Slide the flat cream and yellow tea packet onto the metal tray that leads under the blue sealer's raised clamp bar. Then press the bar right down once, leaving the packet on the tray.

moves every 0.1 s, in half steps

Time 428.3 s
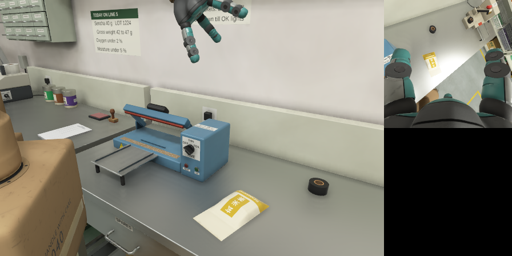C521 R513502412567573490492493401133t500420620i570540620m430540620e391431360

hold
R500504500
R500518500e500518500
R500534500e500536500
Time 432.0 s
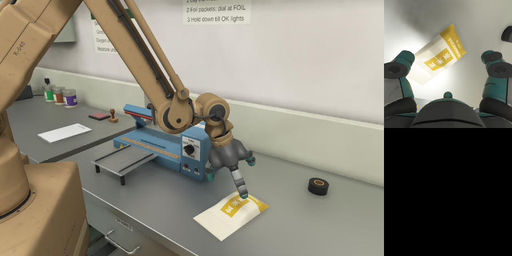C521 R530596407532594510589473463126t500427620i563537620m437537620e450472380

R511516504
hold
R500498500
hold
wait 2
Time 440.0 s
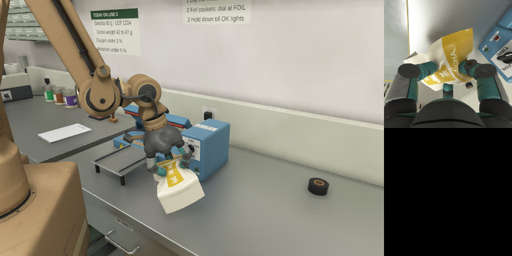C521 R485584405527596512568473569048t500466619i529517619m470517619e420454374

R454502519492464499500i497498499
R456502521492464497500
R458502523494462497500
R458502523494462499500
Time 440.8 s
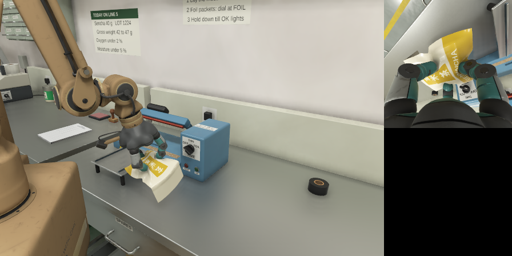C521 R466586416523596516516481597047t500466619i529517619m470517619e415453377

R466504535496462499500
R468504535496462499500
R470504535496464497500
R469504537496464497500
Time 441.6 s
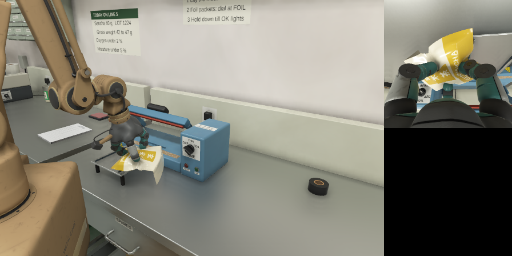C521 R453588431518596521464487592046t500467619i529517619m470517619e413454385

R473500538499462494500
R475502538499464494500
R478502537499464492500
R480500537500464490500
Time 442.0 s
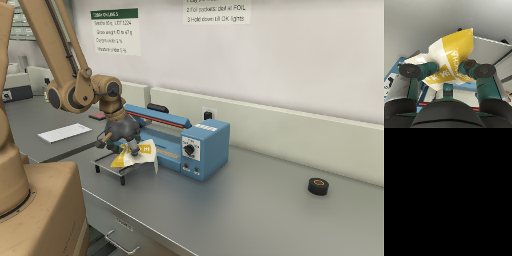C521 R448589439518595524439491579046t500467619i529516619m470517619e412455388

R480498537500464490500
R481498539498464489500
R483498540498464488500
R485496538500466486500
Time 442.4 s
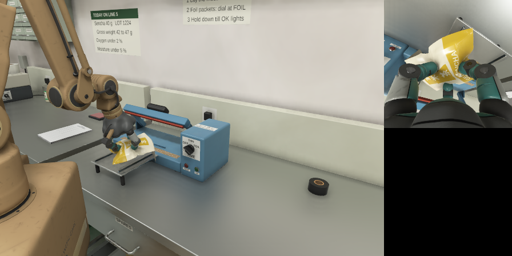C521 R444588448519594528420498560046t500467619i529516619m470517619e410456392

R485496538500466486500
R487496538501466484500
R489496539501466484500
R489494539499468484500
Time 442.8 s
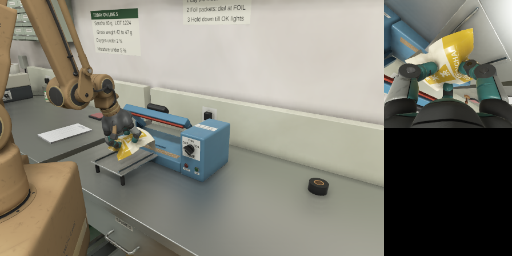C521 R441588458522592534407510534046t500467619i529516619m470517619e409457395

R493492539499468482500
R494494534501472482500
R496494526500480486500
R497496516500488490500
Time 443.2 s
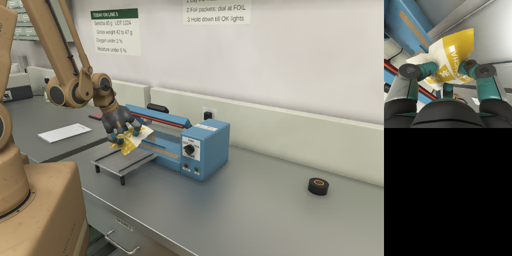C521 R440587464526589537404521518046t500467619i529516619m470517619e407458397

R501498506501494496500
hold
R500498500
hold
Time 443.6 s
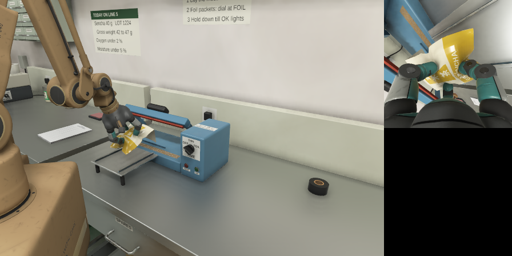C521 R440586465527589538404522515046t500467619i529516619m470517619e407458398

hold
hold
hold
R495512493493500503500
R492526488487500508500
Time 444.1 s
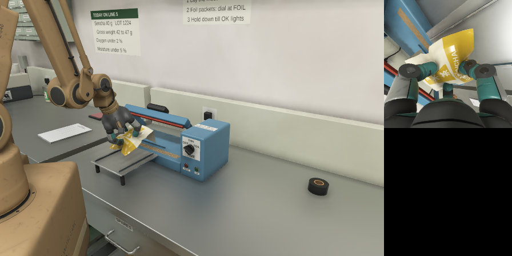C521 R439588464525590535403521515046t500467619i529516619m470517619e407459399

R488534488482498513500
R487538484477498514500
R485538479475500516500
R485536479475500516500
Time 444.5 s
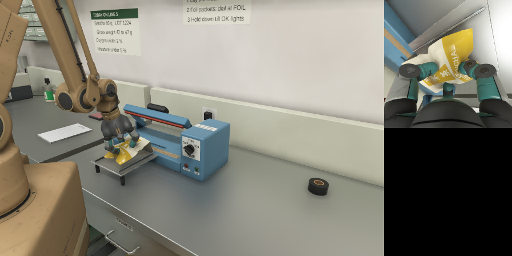C521 R436597460515597520401513511046t500467619i528516619m470517619e410462405

R483532479477500516500
R483528479477500516500
R492524488482500513500
R502520500486500510500
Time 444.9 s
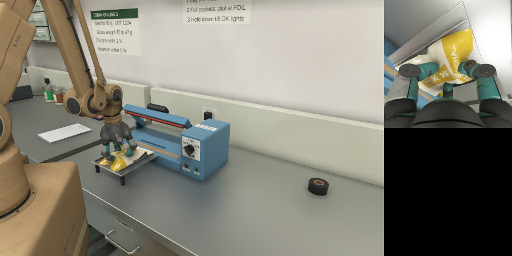C521 R433603457505600506401504510045t500468618i528516618m470517619e413467411

R509510510493500507500
R511506516497500504500t500501500
R510504514t500494501i504502501m497502500
Rt500482502i515509502m486508501
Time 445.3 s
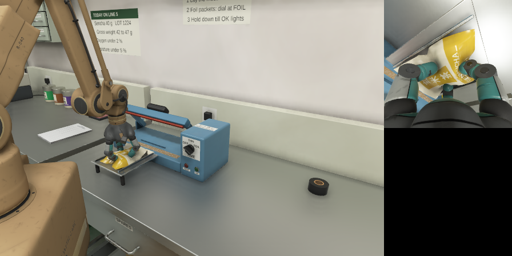C521 R435604459502600503400502510049t500466619i530517619m469518619e415469413

R503502505500500500500t500475502i522512501m479512501
Rt500476500i521512500m479512500
Rt500483499i519511499m484509499
Rt500493499i512507499m491505499
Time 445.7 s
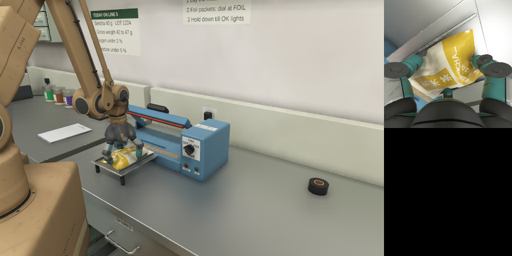C521 R436604460502600503400502510094t500442620i549529620m451528620e415469413

Rt500499500i503502500m496502500
Ri499499500m500500499
Rm501499500
Ri498499500
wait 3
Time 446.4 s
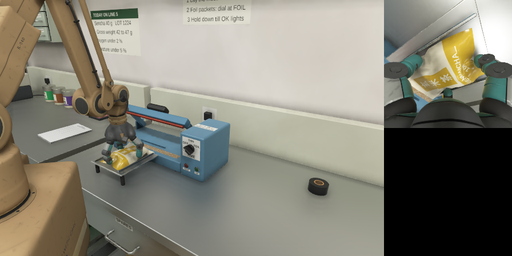C521 R435604460502600503400502510099t500441620i552530619m448530619e415469413

R500486500t500501500i498499500m502499500
R502472500t500505500i493496500m507496500
R504452503t500503500i497498500m503498500
R507436507500500502500t500503500i497498500m503498500
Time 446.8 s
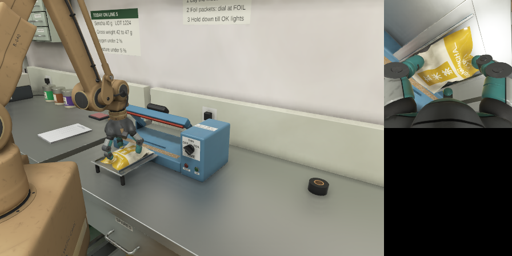C521 R436600460502600503400502510092t500443620i549528619m451528619e413465408

R510424514497500504500t500510499i488493499m512493499
R515418521497500504500t500503500i497498500m503498500
R522416528497500506500t500504500i496498500m504498500
R527414533495500507500t500505500i497498500m503498500
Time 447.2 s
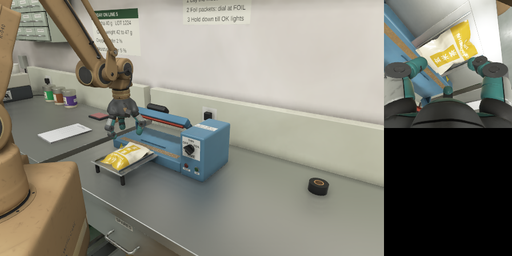C521 R438583464500600501400499509079t500449619i543525619m458525619e409458397

R531414542495500507500t500508500i493496500m507496500
R536418551t500511500i491495500m509495500
R543428560507502497500t500511500i490494500m510494500
R550438567516502490500t500512500i490494500m510494500
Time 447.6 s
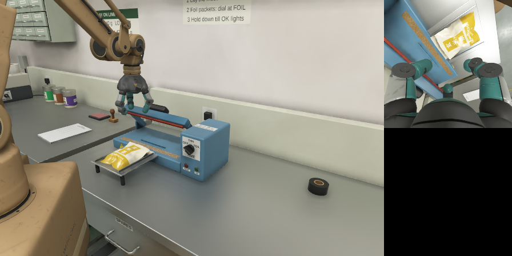C521 R445565474496600498401496509064t500458620i537521619m464521620e409457394

R549454569523500484500t500512500i490494500m510494500
R550470567528500478500t500512500i489494500m511494500
R548484567531500475500t500510500i491495500m509495500
R548496567531502475500t500506497i492495496m509495496
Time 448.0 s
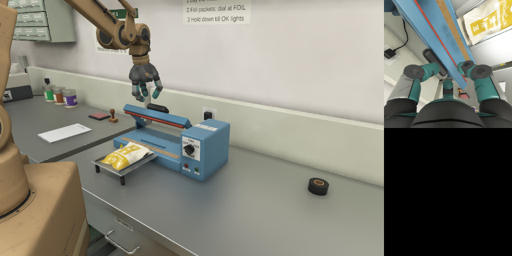C521 R457556490510598518401509510035t500473620i525514620m476514620e409457395

R549508569528502476500t500501500i499499500m502499500
R551518571524500480500t500502500i498499500m502499500
R541522558516500487500t500504498i495497497m505497497
R528520537509500493500t500512493i485491489m515492489
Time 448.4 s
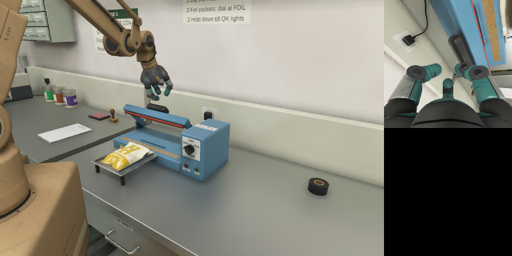C521 R467559504523592533403520513027t500476619i521512619m480512619e413461402

R513512516505500497500t500501501i499499501m500500501
Rt500501500i498499499m502499499
Rt500503498i495497497m505497497
R500498500t500497502i505503503m496503503
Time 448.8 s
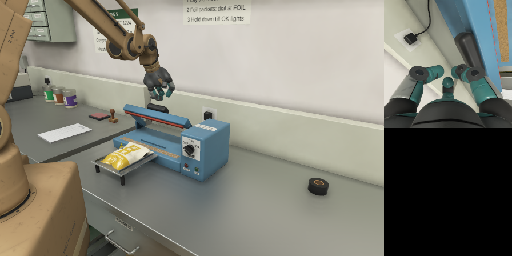C521 R469561506524591534403521513014t500481617i514508615m486508615e414463404

hold
Ri507504505
R494496489500504502500t500493501i507504502m492504502
R483488471497510508500t500491500i508505501m491505501
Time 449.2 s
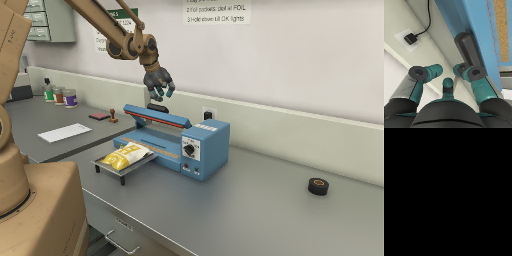C521 R469561506524591534403520515025t500477619i520511619m481511619e414462403

R473484453491518515500t500489501i510506501m490506501
R467488442488524520500t500488501i511506501m489506501
R468496438486526522500t500488500i511507500m489506500
R468502438486528522500t500488500i511507500m489507500
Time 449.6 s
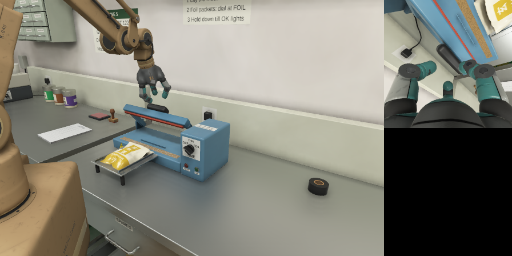C521 R463558496518595526404511527047t500465620i529517620m471517620e411459397

R470508438486530520500t500488500i511507500m488507500
R472512440485530520500t500488500i511507500m488507500
R473514443483528519500t500488500i511507500m489507500
R473518445483530517500t500488500i511507500m489506500
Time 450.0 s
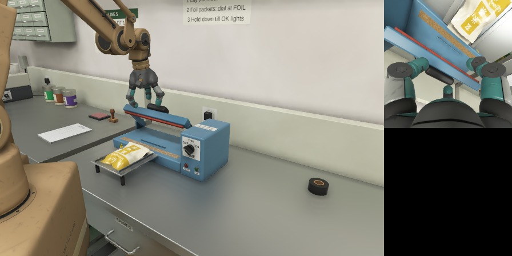C521 R457560483508599513411501546075t500451620i541524620m459524620e409457393

R471520446483530515500t500488500i511507500m489506500
R468522448484532513500t500488500i511507500m489506500
R468528452484534511500t500489500i511506500m489507500
R467534456484534510500t500489500i511506500m489507500
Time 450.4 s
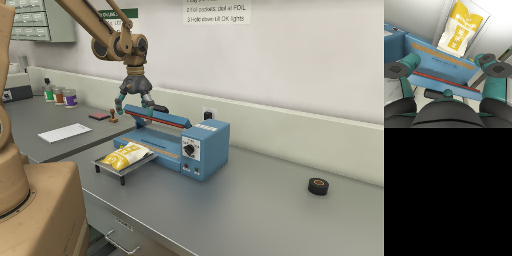C521 R449566470498600499427499568107t500435620i555532620m445532620e409456392

R464540463487534508500t500489499i511506499m489506499
R462548471489536504500t500488499i511506499m489506499
R465560482490534500500t500493501
R471572491490530500500t500496500i505503500m495503500
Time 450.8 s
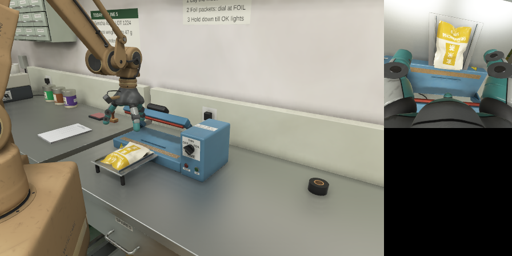C521 R441576464494599492447504585133t500421620i568539619m432539619e410458397

R482578501492524501500t500498500
R494574509496514501500
R500560512498506502500
R504542511498504500500
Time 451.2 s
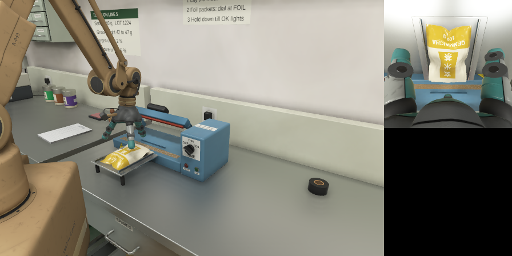C521 R439592465492599489458507590133t500419620i570541619m430541619e415466409

R503524507
R502510502
hold
R500498500
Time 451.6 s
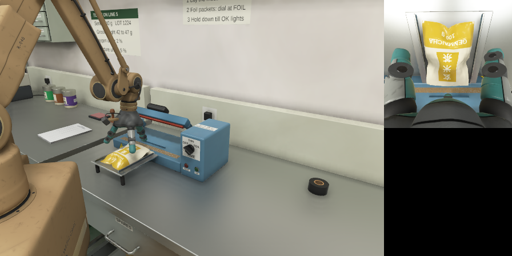C521 R440596466492599488459508591133t500419620i570540620m430540620e416469412

hold
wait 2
R500508500
R498516498500498502500
R498518498
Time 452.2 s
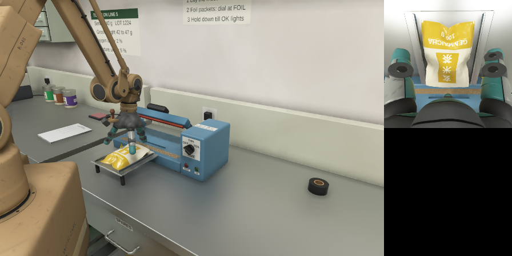C521 R440597466492599488459507591133t500420620i570540620m430540620e417470413

R499518496
R497518495
R497516495
R497514495
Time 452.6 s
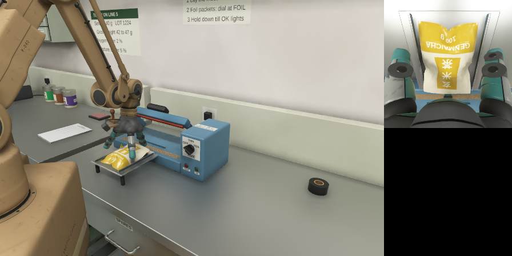C521 R439601465492599488458507590133t500420620i570540620m430540620e418472415

R497512495
R496510497
R498506498
hold
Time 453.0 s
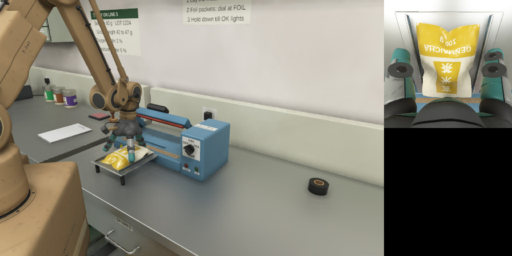C521 R438603464492599488458507590133t500420620i570540620m429541619e418473417

Rm501499500
hold
hold
Rm503499501
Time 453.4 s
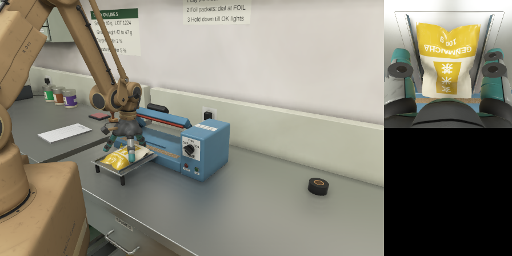C521 R439603464492599489458507590133t500420620i570540620m429541619e418473417

hold
hold
Rm503498502
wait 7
Rm503498502
hold
hold
hold
R500502500500500502500
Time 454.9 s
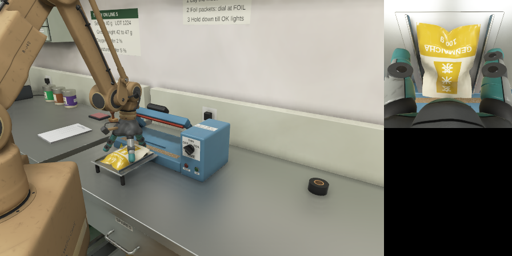C521 R439603464492599489458507591133t500420620i570540620m430540620e418473416

hold
Rm504498502
hold
R500502502
R503504505
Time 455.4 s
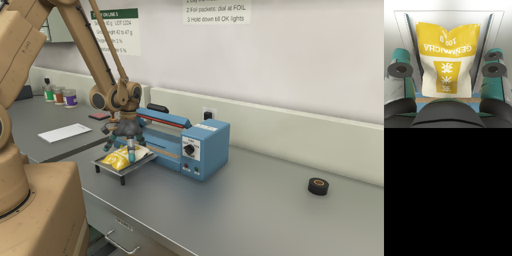C521 R439603465492599489458506591133t500420620i570540620m431540620e418473416

R507504509
R512504514
R515504519
R517506521m498501499
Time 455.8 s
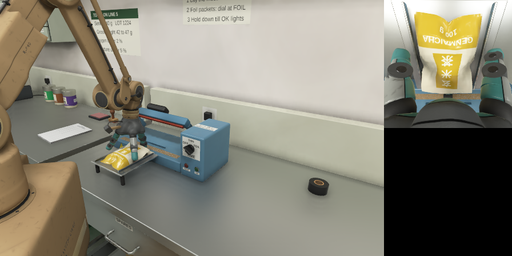C521 R441603467492599490458506591133t500420620i570540620m437536623e419474417

R516506523m495503497
R516508523m491505496
R515508521m487508494
R512508514m484509493
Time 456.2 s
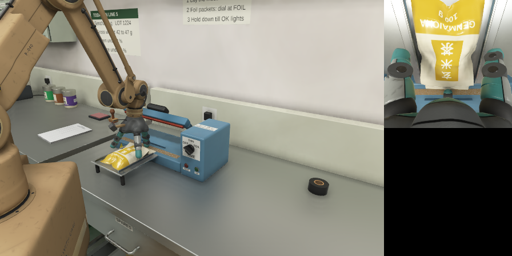C521 R444603471492599490458506591131t500420620i570540620m442534624e420475418

Rm482511491
Rm480511490
R503506505m479512489
Rm490506494
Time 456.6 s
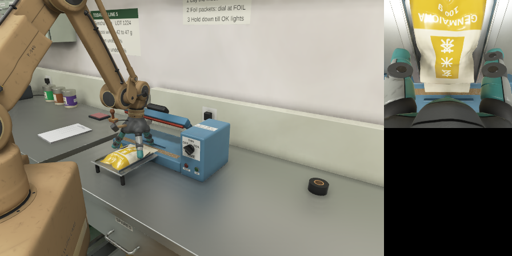C521 R444604472492599489458507591133t500420620i570540620m426543617e420476419

Rm503499502
Rm504498502
Rm504498503
hold
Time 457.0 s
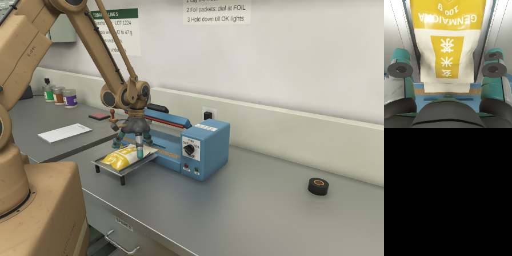C521 R444604472491599489458507591133t500420620i570540620m429541619e421476419

hold
Rm501499500
hold
hold
